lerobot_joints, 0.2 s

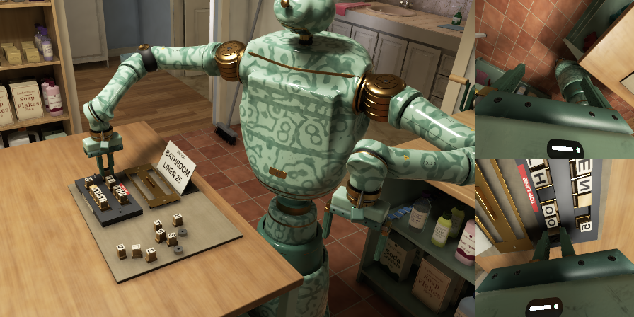R joints 67 80 -80 97 108 -86 -27, 400 -492 68, -1 0 -100, 93 -36 -1, 20. L joints 77 70 -70 121 123 -116 89, 396 322 182, 0 0 -100, 0 -100 0, 110. Torso joints 347. Base. Camera 1166 506 799, -73 -47 -49, -56 83 4
{"right_j1.pos": 66.7, "right_j2.pos": 80.4, "right_j3.pos": -79.8, "right_j4.pos": 96.8, "right_j5.pos": 107.8, "right_j6.pos": -85.5, "right_j7.pos": -26.9, "right_grip.pos": 18, "left_j1.pos": 76.8, "left_j2.pos": 69.7, "left_j3.pos": -70.5, "left_j4.pos": 121.5, "left_j5.pos": 123.5, "left_j6.pos": -115.8, "left_j7.pos": 89.0, "left_grip.pos": 100, "t1.pos": 347.1, "forward.pos": 0.0, "left.pos": 0.0, "turn_left.pos": 0.0}

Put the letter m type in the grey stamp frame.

{"right_j1.pos": 65.3, "right_j2.pos": 79.6, "right_j3.pos": -80.2, "right_j4.pos": 95.8, "right_j5.pos": 106.3, "right_j6.pos": -83.2, "right_j7.pos": -27.8, "right_grip.pos": 8, "left_j1.pos": 76.8, "left_j2.pos": 69.7, "left_j3.pos": -70.5, "left_j4.pos": 121.5, "left_j5.pos": 123.5, "left_j6.pos": -115.9, "left_j7.pos": 89.0, "left_grip.pos": 100, "t1.pos": 347.1, "forward.pos": 0.0, "left.pos": -0.1, "turn_left.pos": 0.0}
